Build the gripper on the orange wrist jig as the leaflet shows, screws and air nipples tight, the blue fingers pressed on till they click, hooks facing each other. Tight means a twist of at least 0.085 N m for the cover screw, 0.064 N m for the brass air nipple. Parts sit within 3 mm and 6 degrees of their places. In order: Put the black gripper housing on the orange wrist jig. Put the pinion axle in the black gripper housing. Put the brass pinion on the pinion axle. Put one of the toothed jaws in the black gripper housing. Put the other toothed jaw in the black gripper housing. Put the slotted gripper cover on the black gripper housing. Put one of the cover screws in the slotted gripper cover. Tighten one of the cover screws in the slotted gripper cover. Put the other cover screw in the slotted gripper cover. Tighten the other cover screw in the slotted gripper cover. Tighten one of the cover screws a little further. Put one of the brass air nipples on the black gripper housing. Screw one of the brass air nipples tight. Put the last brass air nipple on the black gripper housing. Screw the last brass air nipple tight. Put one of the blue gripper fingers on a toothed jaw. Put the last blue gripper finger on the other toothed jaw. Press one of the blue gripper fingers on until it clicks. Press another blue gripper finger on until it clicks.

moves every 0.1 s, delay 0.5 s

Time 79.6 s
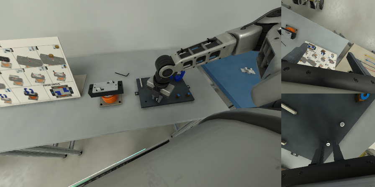C555 R521608317500600500582500442022e588526321 L383492257500600500408500460110e407467196 E477554

R499488500500499500500e499490500
R495476501500495500500e500487500
R483468503500481500500e490484505
R471467504500466500500e476482511
R461469506500455500500
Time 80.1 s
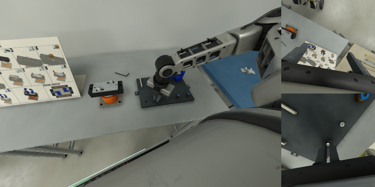C555 R521608317500600500582500442009e588526321 L383492257500600500408500460110e407467196 E477554

R457473507500450500500
R455476507500448500500
R454477507500448500500
R453478507500448500500e457490508
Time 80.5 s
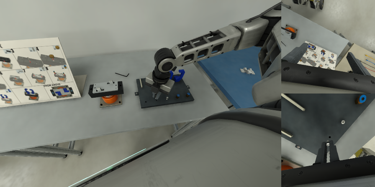C555 R516597318500600500591500459009e583519323 L382492257500600500408500460110e407467196 E477554

R453478507500448500500e457490505
R453481507500449501500e457493502
R454487506500453501500
R465500505500466501500
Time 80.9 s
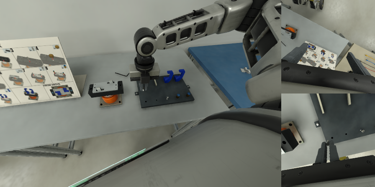C555 R498586321500600500595500530009e566514328 L383493257500600500408500460110e407467196 E477554

R478511503500482500500
R491511502501493501500
R497505501
R500501500
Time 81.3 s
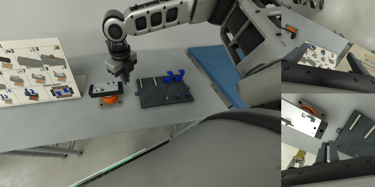C555 R478578323500600500549500587009e547512329 L382493257500600500408500460110e407468196 E477554

hold
R501500500500498499500
R500502500500490499500
R500505500499483500500
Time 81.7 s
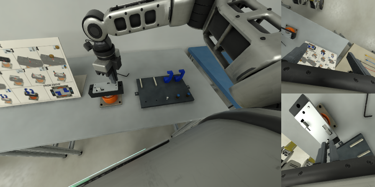C555 R470580324499600500526500596009e541515329 L383493257500600500408500460110e407468196 E477554

R500508500500487500500
R500509501500495500500
R500510500
R500512500
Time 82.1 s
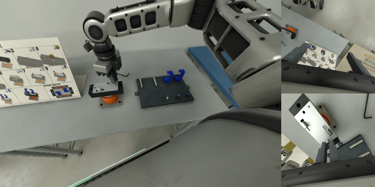C555 R470581324500600500520500598009e541515329 L383493257500600500408500460110e407468196 E477554

R501513499
hold
hold
hold
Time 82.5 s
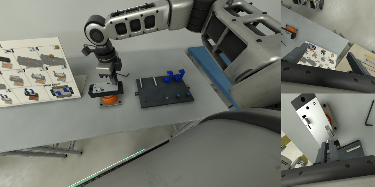C555 R469583325499600501509500600009e541517330 L383493257500600500408500460110e407468196 E477554

R501502500
R501497500e499494499
R501492500
R501488500
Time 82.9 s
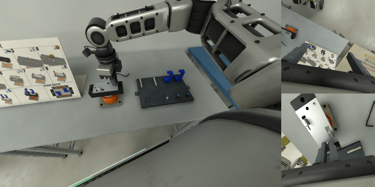C555 R469584325499600501509500600009e541518330 L383493257500600500408500460110e407468196 E477554

R501492500
R500497500
hold
hold
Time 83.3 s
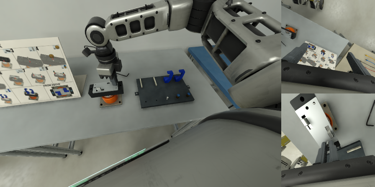C555 R470582324500600500509500600009e541516329 L383493257500600500408500460110e407468196 E477554

R499503500
R499507500
R500509500500501500500
R500509500
R500508500
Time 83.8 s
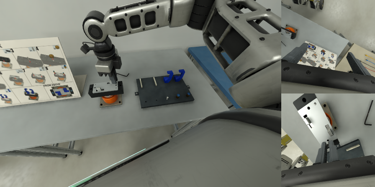C555 R470580324500600500509500600009e541515329 L383493257500600500408500460110e407467196 E477554

R500508500
hold
hold
hold
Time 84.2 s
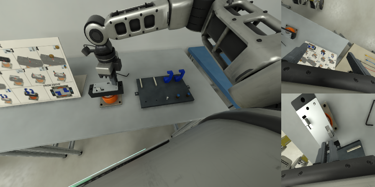C555 R470584324500600500510500600009e541517329 L383493257500600500408500460110e407468196 E477554

R501501500
R501496500
R501491500
R500488500
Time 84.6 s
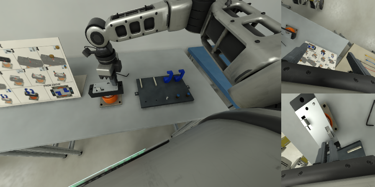C555 R469584325500600500510500600009e540517330 L383493257500600500408500460110e407468196 E477554

R500492500
hold
R500500500
hold
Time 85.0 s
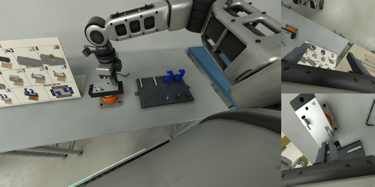C555 R470582324500600500510500600009e541516329 L382493257500600500408500460110e407467196 E477554

hold
R500504499
R500508499
R500509500
R500508500
R500508500
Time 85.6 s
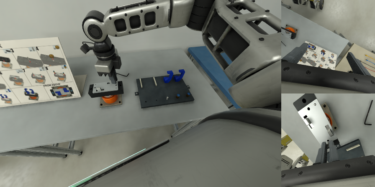C555 R470580324500600500510500600009e541516329 L383493257500600500408500460110e407468196 E477554

R500508500
R500505500
hold
hold
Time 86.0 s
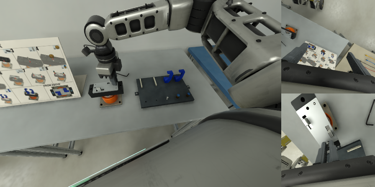C555 R470584324500600500510500600009e541517330 L383493257500600500408500460110e407468196 E477554

R500500500500524500500e499494499
R500500500500549500500
R500500500500560500500
R500500501500560500500e501497500
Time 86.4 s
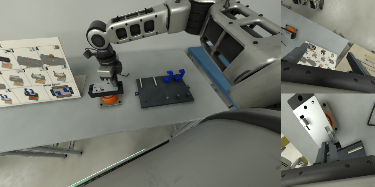C555 R470586324500600500510500600009e540519330 L383493257500600500408500460110e407468196 E477554

R500500501500561500500
R500500500501561500500e499494499
R501500500501561500500
R501500500500560500500e500494499
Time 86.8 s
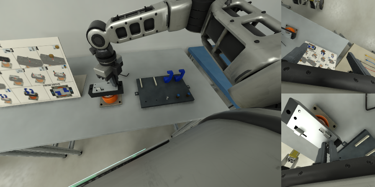C555 R470586324500600500562500579009e540517329 L383493257500600500408500460110e407467196 E477554

R501500500499561500500
R500500500500561500500e498491498
R500500500500561500500
R501500500500561500500
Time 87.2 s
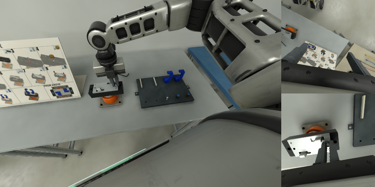C555 R470586324500600501600500501009e540515329 L382493257500600500408500460110e407468196 E477554

R501500499499561500500e497493498
R500500500499561500500
R500500500500561499500
R500500499500561499500e497493498
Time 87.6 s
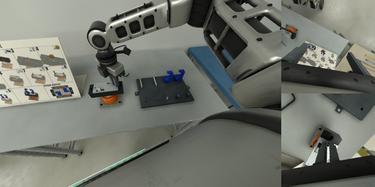C555 R470586324500600501564501423009e540512329 L382493257500600500408500460110e407468196 E477554

R500500500500560500500
R500500500500560500500e498490497
R500500500500561500500
R500499500500561500500
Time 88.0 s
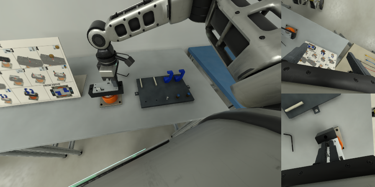C555 R470586324500600500480500402009e539510328 L383493257500600500408500460110e407467196 E477554

R500500500500561500500e497489496
R499500500500561500500
R499500500500561500500
R500500500500561500500e496489495
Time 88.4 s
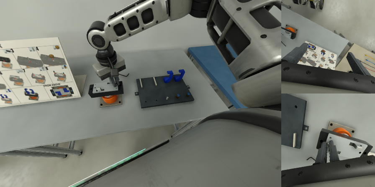C555 R470586324500600500411500454009e538506327 L382493257500600500408500460110e407468196 E477554

R500500500500561500500
R500500500500557500500
R500500500500536500500
hold
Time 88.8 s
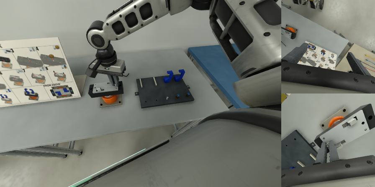C555 R470586324500600499414500550009e536502325 L383493257500600500408500460110e407468196 E477554

R500500500500502500500
hold
hold
R500500500500500500510
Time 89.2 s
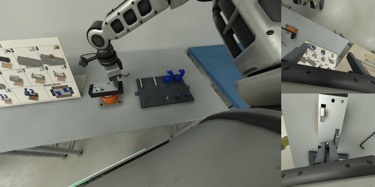C555 R470586324500600500461500592009e535498323 L383493257500600500408500460110e407468196 E477554

R500500500500500500505
R500500500500496500500
R500500500500475500500e501502501
R500500500500453500500
R500500500500442500500
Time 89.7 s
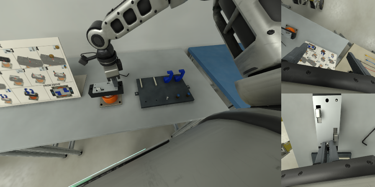C555 R470586324500600500463500593019e534498323 L383493257500600500408500460110e407468196 E477554

R500500500500439500500e505510505
R500500501500439500500
R500500500500439500500
R501500500500439500500e505510504
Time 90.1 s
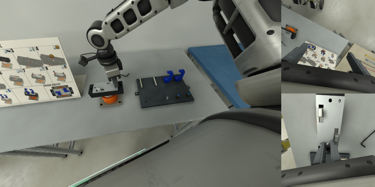C555 R470586324500600500433500574014e535500324 L383493257500600500408500460110e407468196 E477554

R501500500500439500500
R500500500500439500500e502506502
R500501500500439500500
R499500500500439500500
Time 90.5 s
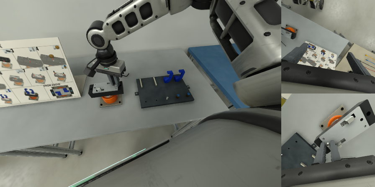C555 R470586324500600500400500495014e537505326 L383493257500600500408500460110e407468196 E477554

R500500500500439500500e502507502
R500500501500439500500
R500500500500439500500e502504501
R500500500500439500500
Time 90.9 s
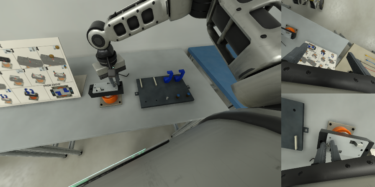C555 R470586324500600500442500419014e538508327 L383493257500600500408500460110e407468196 E477554

R500500500500439500500
R500500500500439500500e503507502
R500500500500439500500
R500500500500439500500e502504501
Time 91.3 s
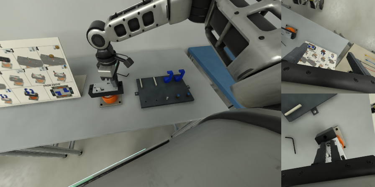C555 R470586324500600500516500401014e539511328 L383493257500600500408500460110e407468196 E477554

R500501500500439500500
R500500500500439500500e503504501
R500500500500439500500
R500500500500439500500e500501500
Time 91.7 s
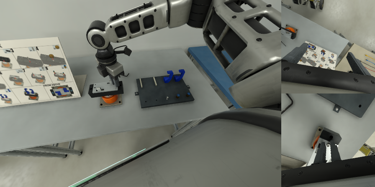C555 R470586324500600500587500451014e540515329 L383493257500600500408500460110e407467196 E477554

R500500500500439500500
R500499500500439500500
R501500500500443500500e502505501
R500500500500464500500
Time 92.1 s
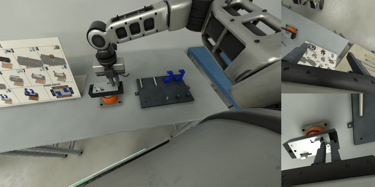C555 R470586324500600500593500538014e540517329 L383493257500600500408500460110e407468196 E477554

R500500500500486500500
hold
hold
R500500500500501500486
